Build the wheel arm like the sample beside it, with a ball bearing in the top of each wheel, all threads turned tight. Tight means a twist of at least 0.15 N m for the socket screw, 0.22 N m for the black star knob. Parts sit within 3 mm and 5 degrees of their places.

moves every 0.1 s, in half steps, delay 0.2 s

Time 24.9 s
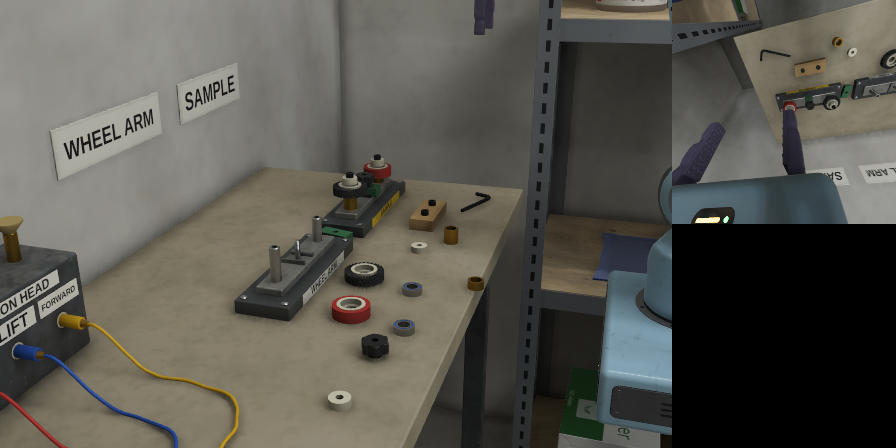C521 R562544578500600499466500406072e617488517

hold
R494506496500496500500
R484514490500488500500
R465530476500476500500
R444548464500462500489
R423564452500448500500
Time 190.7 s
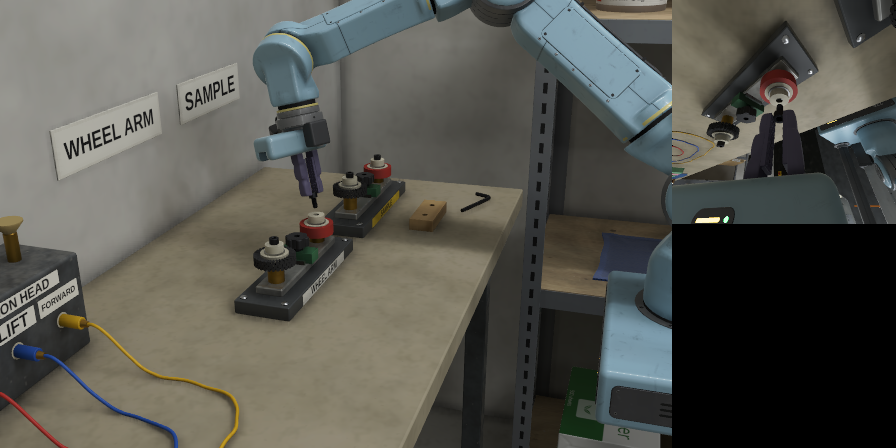C521 R495595530514598485575500566011e564522541

R505506491511500510500
R504508498
R502508499
R500512500
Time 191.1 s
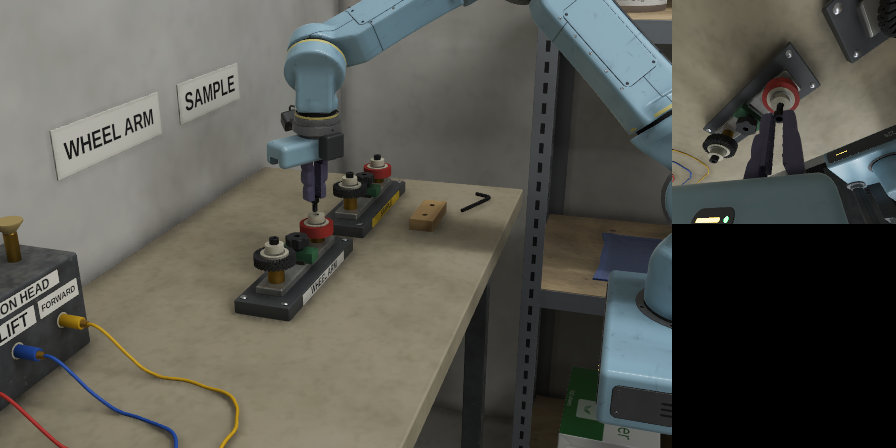C521 R496596528497600503575500566011e571514539

R500514500
hold
R500504500
hold
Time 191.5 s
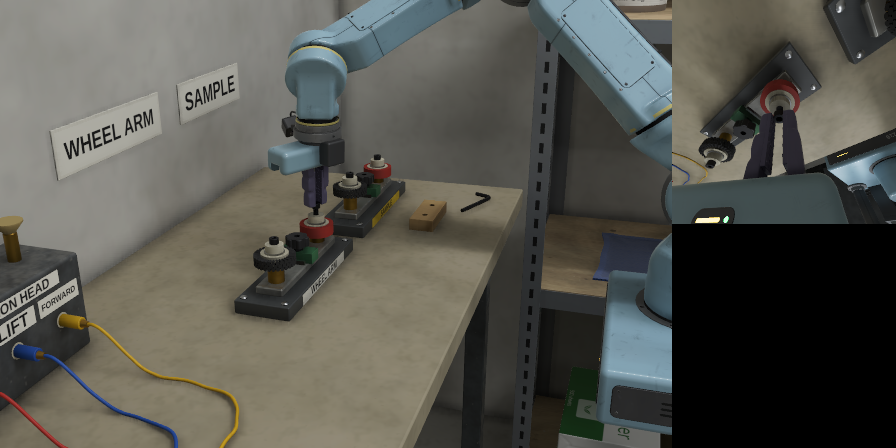C521 R496598528498600503575500566011e571515540

hold
R500504500
R500506500
R500506500
R500504500500500500510
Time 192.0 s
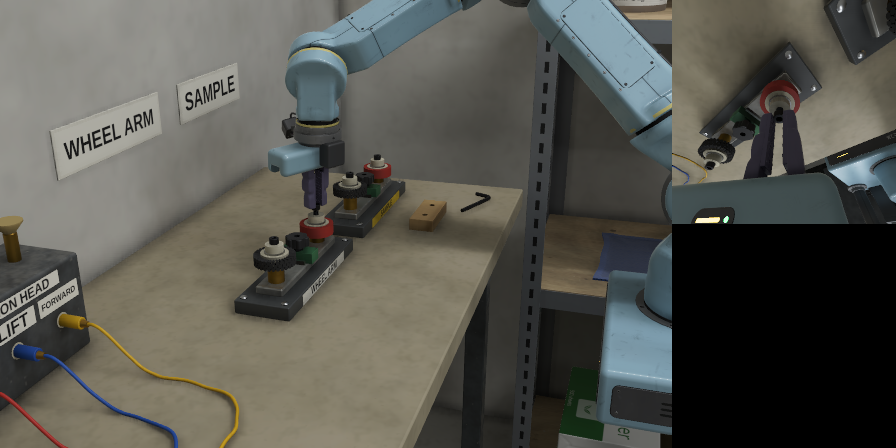C521 R496599528498600503575500566011e570515540

R498502501500500500509
hold
hold
hold
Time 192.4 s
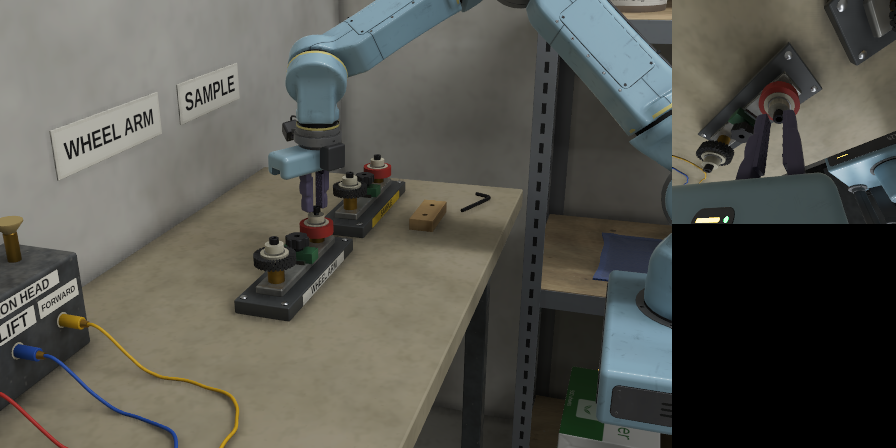C521 R496600529498600503576500566020e570515540

R503500501
R503498503
R503498503497500499500
hold
R500502500497500497500
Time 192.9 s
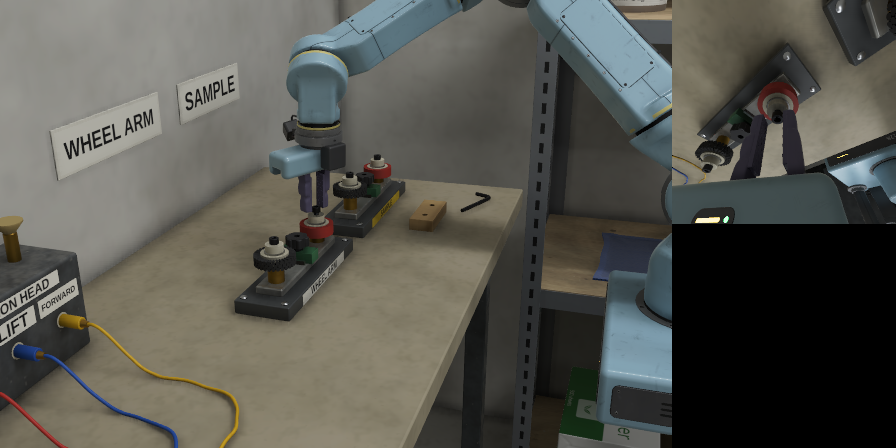C521 R496600529498600502575500566020e571515540

R500504500497500497500
R499504498
R497500497499500498500
hold
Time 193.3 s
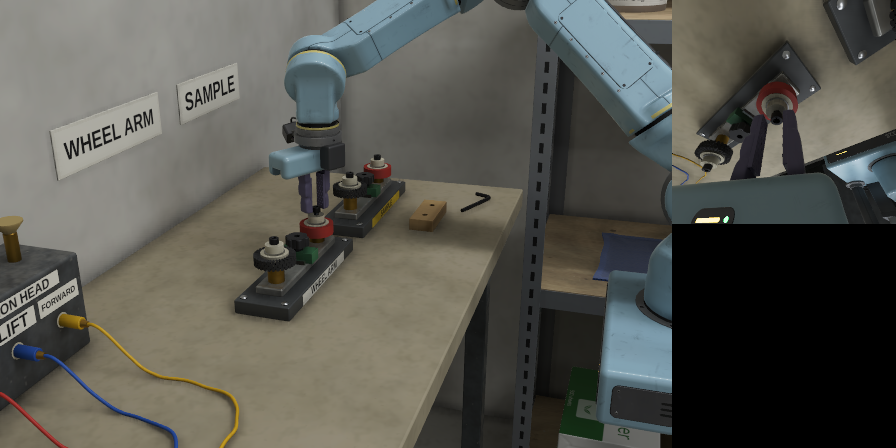C521 R496600529500600500575500566020e570516541

R497500499
hold
R499500498500500500480
hold
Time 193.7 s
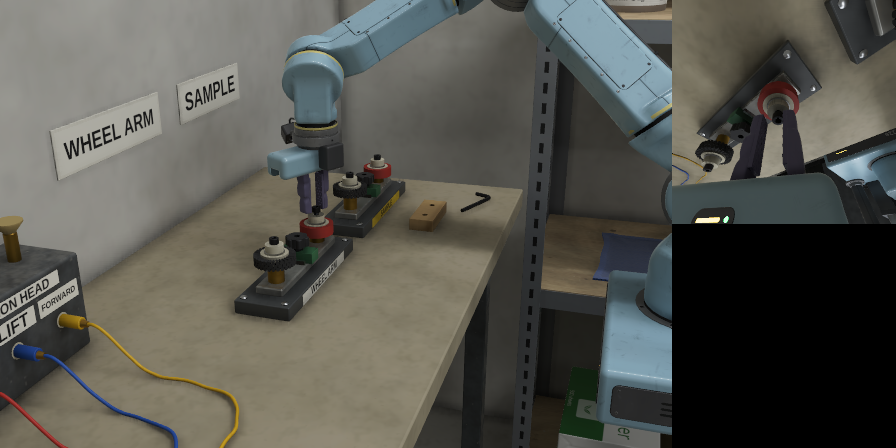C521 R496600529500600500575500566020e569517541

hold
hold
hold
hold
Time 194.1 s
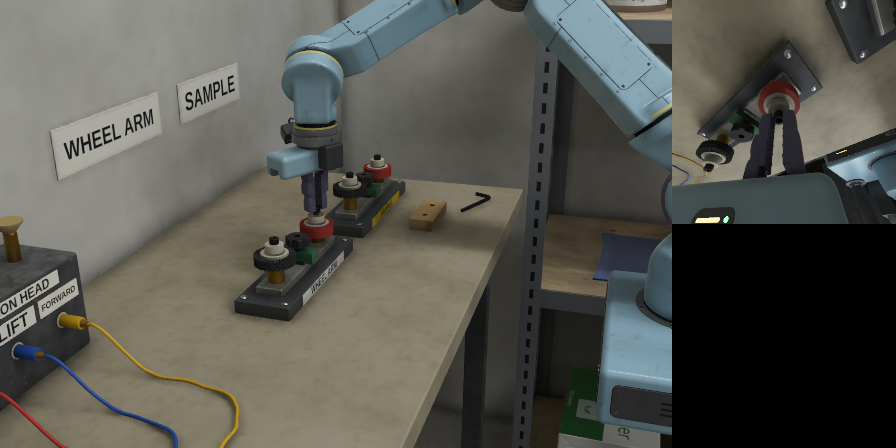C521 R496600528500600500575499566011e569517541

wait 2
R500500500
R500498500500506500500
R501498497500544500500
R503498497501584502500
R502498495501600502500
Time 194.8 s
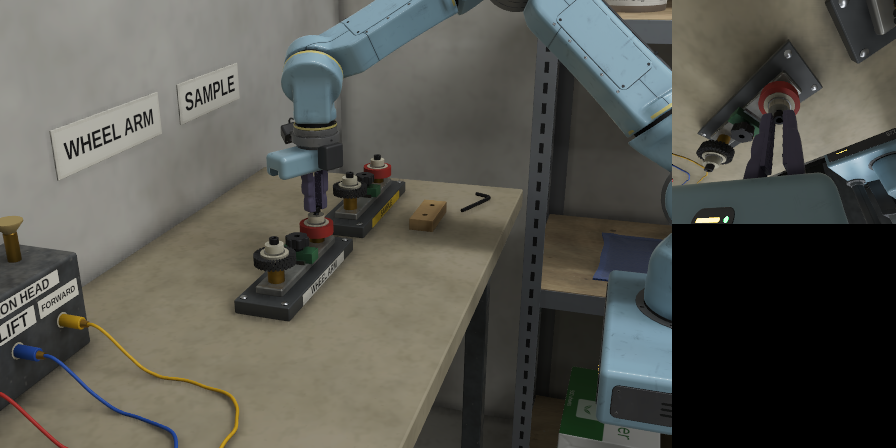C521 R496600528501600500580499561011e569516540

R501498493498602501500
R499498494498606501500
R499498494500608500500
R497498493500610500500e496492473
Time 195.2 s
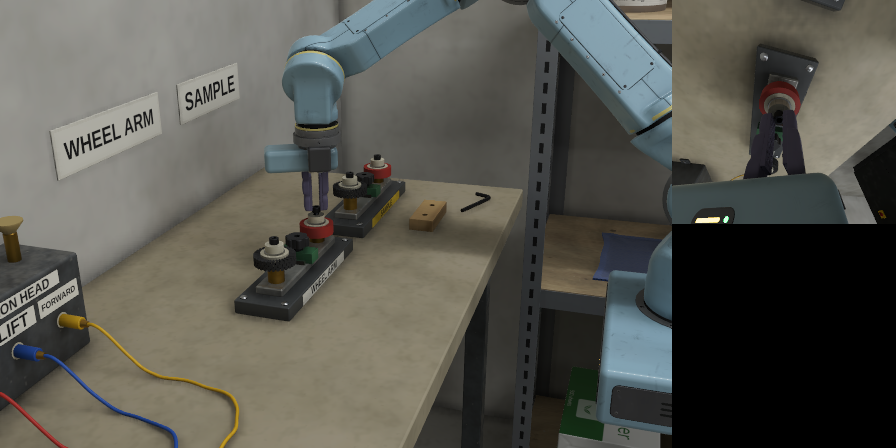C521 R496600527500600500600500490011e569513533

R495498494500608500500
R495498494500608500500
R494498496500608500500
R494498496500610500500
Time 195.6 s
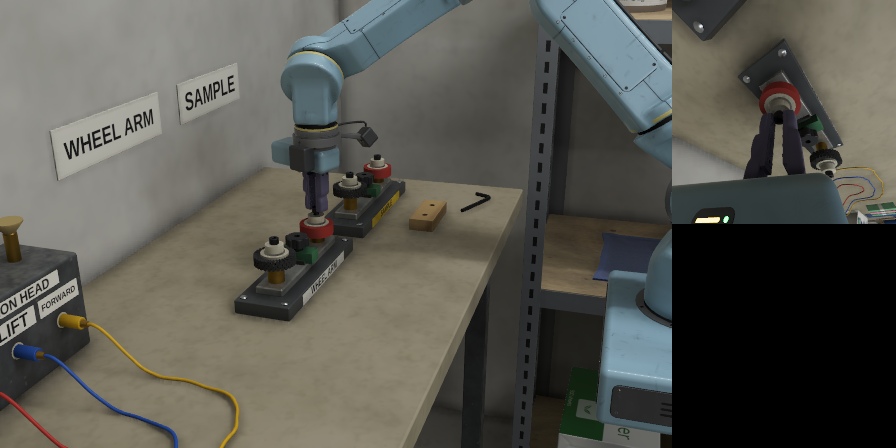C521 R496600527501600500568500426011e568512529

R492498497501610502500
R493498499501610502500
R494498501498612501500
R492498502498612501500
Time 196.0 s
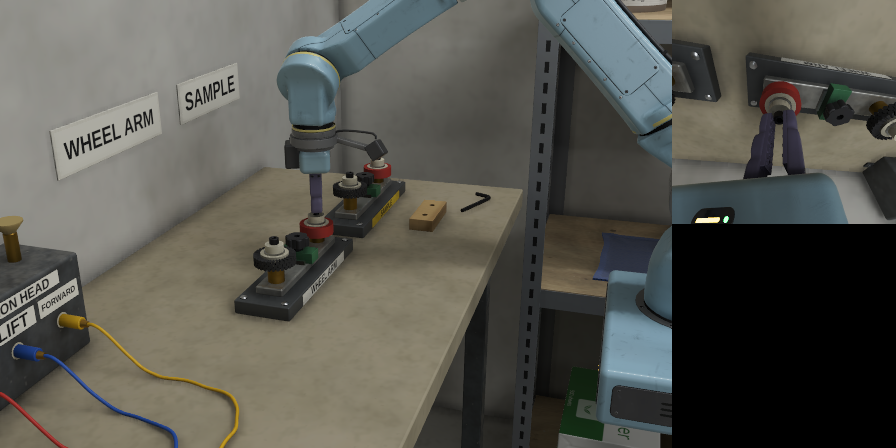C521 R495600526500600500481500402011e567511520

R493498503500616500500
R495498504500614500500
R496498506501616502500
R497498508501614502500
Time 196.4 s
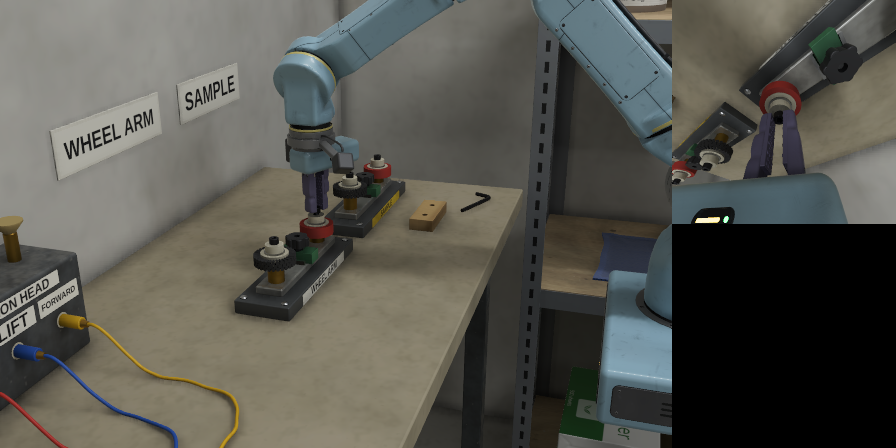C521 R494600526500600500419500441011e565511515

R499498507498612501500
R501498506498614501500e495502476
R502498508500614500500
R503498507500616500500
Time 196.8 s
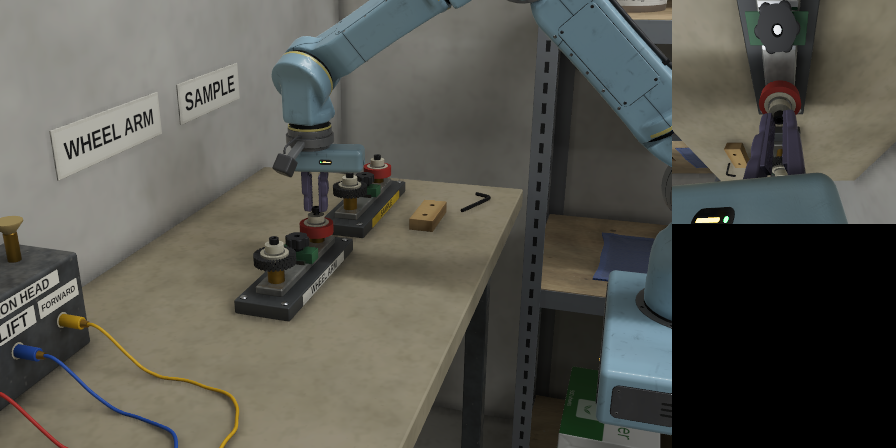C521 R494601528500600500406500535011e563511506

R504498505500616500500
R504498505500600500500
R503498503501556502500
R501498502501518502510
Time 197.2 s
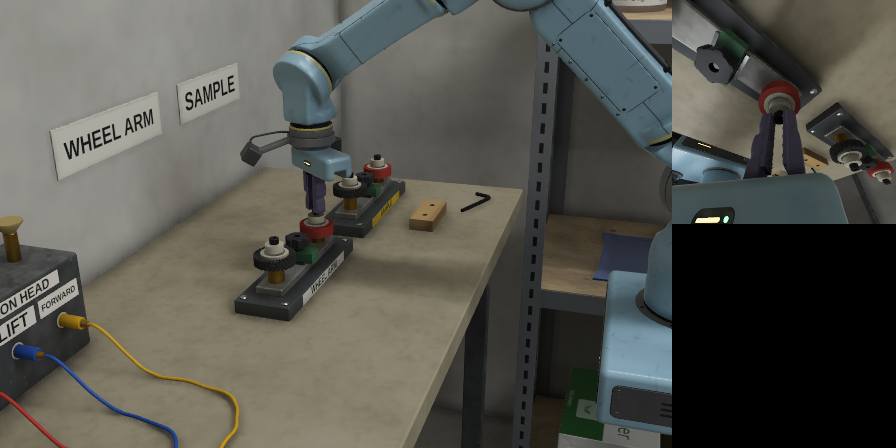C521 R494601528500600500457500590011e562513501

R501498502500502500500
hold
hold
R498500501500486500500
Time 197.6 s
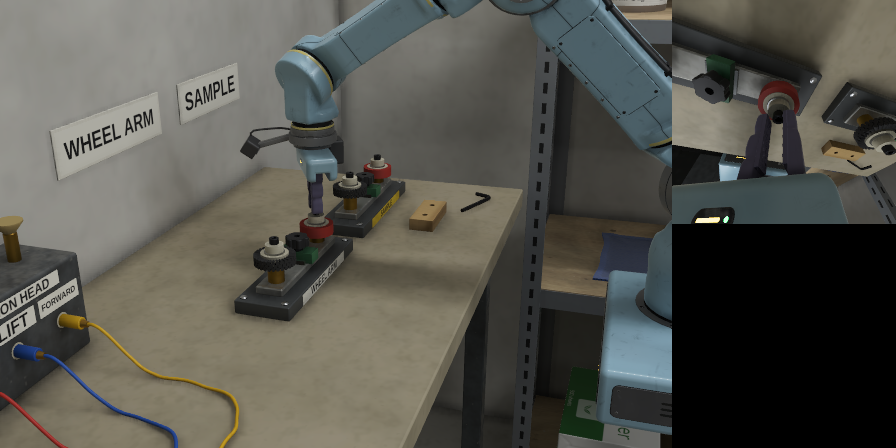C521 R495600529500600500481500598020e562513498

R495500502500442500500
R492500502500402500500
R493500499500386500500
R493500494502386499500
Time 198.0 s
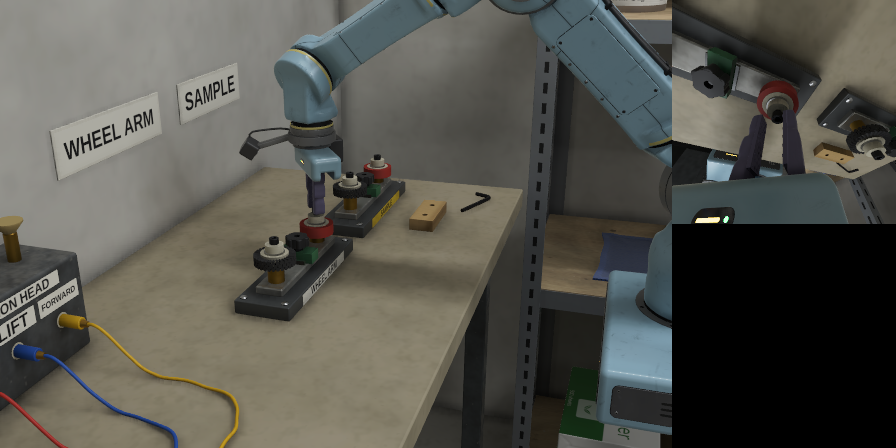C521 R494600529500600500453500588021e562512502

R496500491502386499500
R498500490500386500500
R500500491500386500500
R500500491500384500500
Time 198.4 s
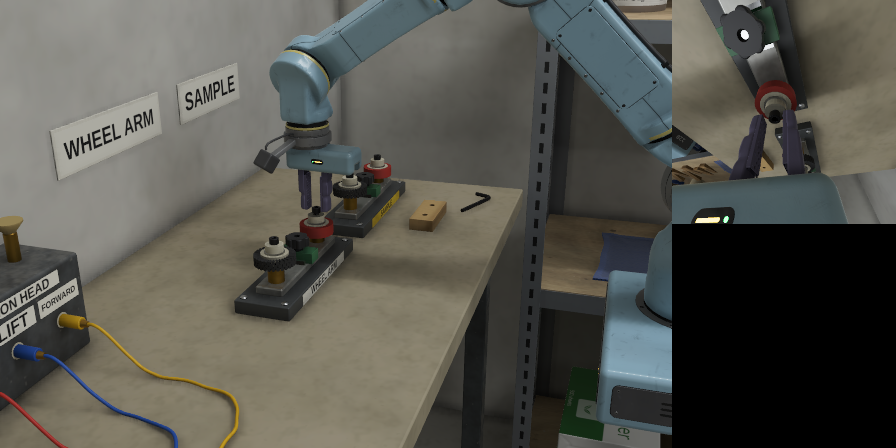C521 R493600528500600500405500532021e563512508

R504500489502386499500e510498535
R505500491502386499500
R508500494500386500500
R508502494500386500500
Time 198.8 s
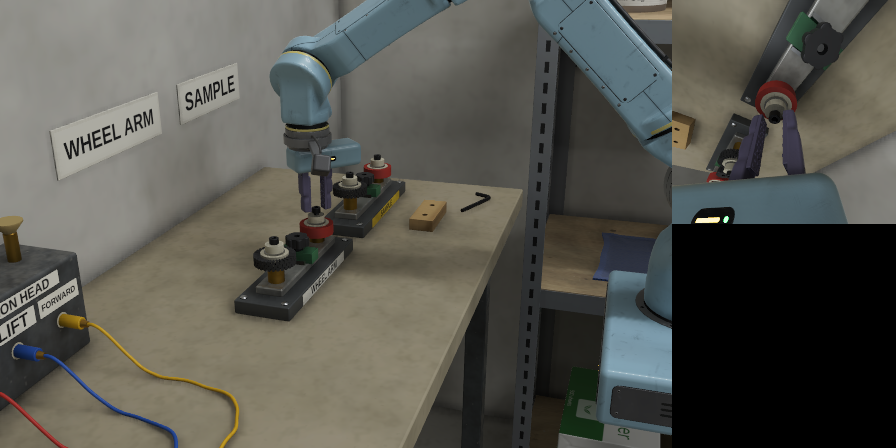C521 R493600526500600500422500438021e565511517

R510500498500386500500
R509500500502386499500
R510500502502388499500
R508500503500390500500
